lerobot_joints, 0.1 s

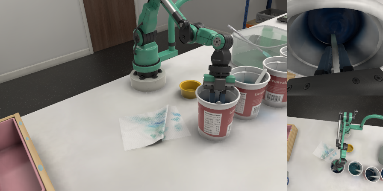R joints 0 26 125 -16 78 46, 388 -47 960, 21 -27 -94, 70 71 -5, 12. Camera 737 -493 1370, -71 45 -54, 57 81 -8
{"j1.pos": -0.3, "j2.pos": 25.8, "j3.pos": 125.3, "j4.pos": -16.3, "j5.pos": 77.9, "j6.pos": 46.4, "grip.pos": 16}

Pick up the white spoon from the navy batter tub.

{"j1.pos": -0.7, "j2.pos": 26.2, "j3.pos": 125.1, "j4.pos": -17.2, "j5.pos": 79.1, "j6.pos": 50.7, "grip.pos": 0}
